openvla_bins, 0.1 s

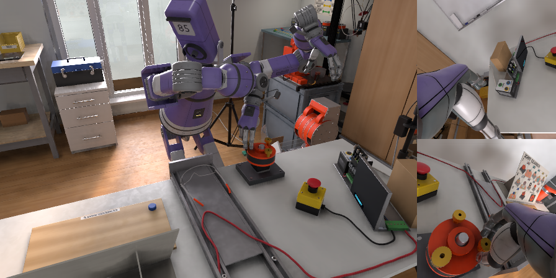R 154 15 1081, 1 87 50, -36 47 -81, 31, tips 15 23 124, 25 68 125, 7 70 125, -11 41 59. L 430 -251 1130, 1 86 50, -69 -36 63, 96, tips 15 12 123, 21 -106 124, 4 -106 125, -13 -107 122. Base. Camera 688, -1 -87 -50

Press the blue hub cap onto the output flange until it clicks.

128 128 128 128 128 128 85 128 128 128 128 128 128 128 128 128 128 128 128 128 128 128 128 128 128 255 128 128 128 128 128 128 128 128 128 128 128 128 128 128 128
